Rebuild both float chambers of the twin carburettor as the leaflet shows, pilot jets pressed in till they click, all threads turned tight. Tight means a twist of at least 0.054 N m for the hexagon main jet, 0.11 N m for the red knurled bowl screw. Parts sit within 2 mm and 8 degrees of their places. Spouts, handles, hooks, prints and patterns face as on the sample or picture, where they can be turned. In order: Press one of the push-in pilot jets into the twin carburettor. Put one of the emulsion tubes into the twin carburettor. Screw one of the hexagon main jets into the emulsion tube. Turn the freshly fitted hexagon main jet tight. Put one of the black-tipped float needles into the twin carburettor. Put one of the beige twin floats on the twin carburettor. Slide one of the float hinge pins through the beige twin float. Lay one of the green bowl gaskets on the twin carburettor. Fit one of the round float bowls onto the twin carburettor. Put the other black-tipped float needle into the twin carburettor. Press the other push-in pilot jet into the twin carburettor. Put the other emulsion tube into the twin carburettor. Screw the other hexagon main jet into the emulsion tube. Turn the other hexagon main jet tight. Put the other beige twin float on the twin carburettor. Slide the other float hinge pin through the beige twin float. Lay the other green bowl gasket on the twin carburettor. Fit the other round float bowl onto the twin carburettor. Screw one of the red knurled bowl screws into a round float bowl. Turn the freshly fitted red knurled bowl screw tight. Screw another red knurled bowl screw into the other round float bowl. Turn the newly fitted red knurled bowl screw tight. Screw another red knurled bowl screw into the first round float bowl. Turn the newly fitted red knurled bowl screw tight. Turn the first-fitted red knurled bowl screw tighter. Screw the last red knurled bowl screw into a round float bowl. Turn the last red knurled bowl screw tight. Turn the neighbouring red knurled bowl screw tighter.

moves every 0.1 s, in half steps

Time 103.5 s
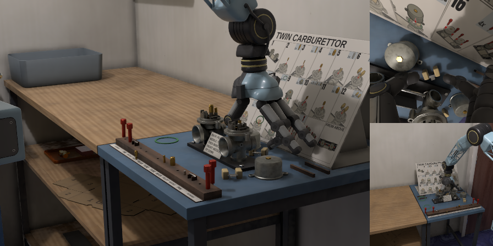C513 R546599600504600495575494434052t500461662i530625657m500537664r470622659e469450559

R500518500
R500508500
hold
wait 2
Rt500501497m500498497r500503498
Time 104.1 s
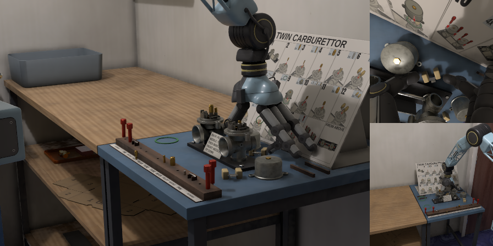C513 R546600600504600496575494434052t500461662i530625657m500537664r470622659e470451560

Rt500505496m500495496
Rm500495497
Rm500496499
Rm500495500
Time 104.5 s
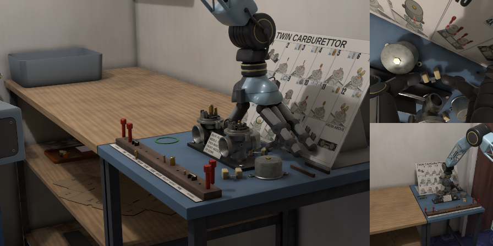C513 R546600600504600496575494434044t500465658i530625657m500532660r470624657e470451560

Rm500495500
Rt500501501m500495500
Rt500504501m500495500
Rt500506500m500495500
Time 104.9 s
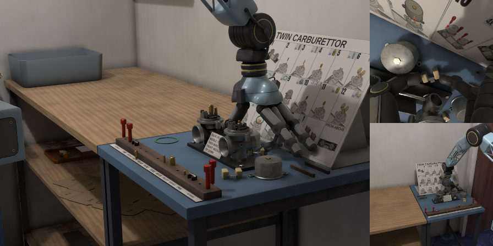C513 R546600600504600496575494434037t500467658i530625657m500527661r470625657e470451560

Rt500502499m500497498r500499501
Rt500503498i500497502m500494496r500495504
Rt500505497i500493506m500490495r500493506
Rt500505498i500493506m500491496r500492506
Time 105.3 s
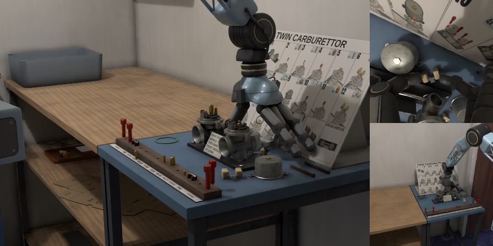C513 R546600600504600496575494434037t500467658i530621660m500528660r470621660e470451560

R500494500t500506498i500492506r500492506
R500486500i500492506r500492506
R500472500i500492506r500492505
R501464498i500492505r500492505
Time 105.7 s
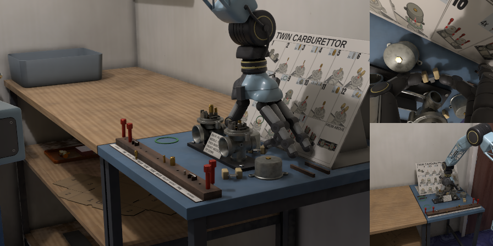C513 R546598600504600496575494434037t500467658i530612667m500528660r470611667e469450559

R501472498i500492505r500492505
Ri500494504r500492505
Ri500493504r500492505
Ri500495503r500491504
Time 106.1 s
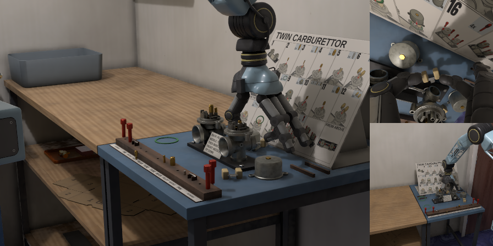C513 R546594600504600496575494434037t500467658i530604673m500528660r470602673e468448558

Ri500498501
R500492500500502500500i500498501r500496502
R499478502
R492452504500506500500
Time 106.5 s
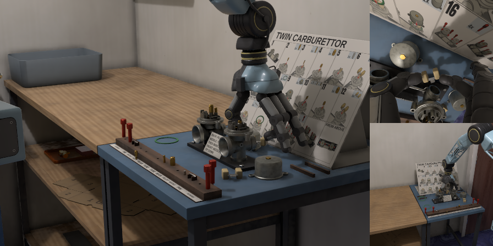C513 R546593600504600496575494434037t500467658i530601674m500528660r470595676e467447558

R482424509500512500500
R465408518500524500500
R446408531502538501500
R431424539502550501500
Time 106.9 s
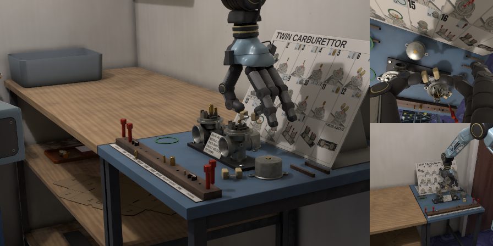C513 R541579602504600495566494426037t500467658i530600675m500528660r470595676e458438556

R418440547502558501500
R413464550501562503500
R415490548501560503500
R438512537499546502500
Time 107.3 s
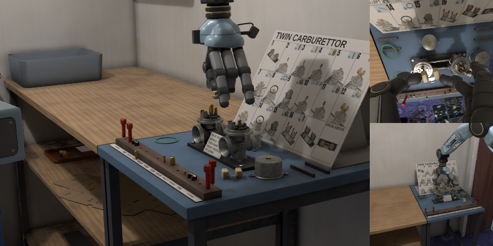C513 R523568613501600496527496404037t500467658i530600675m500528660r470595676e443433560

R462522519500526500500
R485520508500510500500
hold
hold
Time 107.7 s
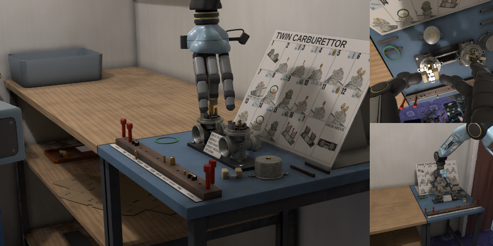C513 R518572615501600496515495401037t500467658i530600675m500528660r470595676e440435563

hold
hold
R502512501
R504522501501500498500
R504528499
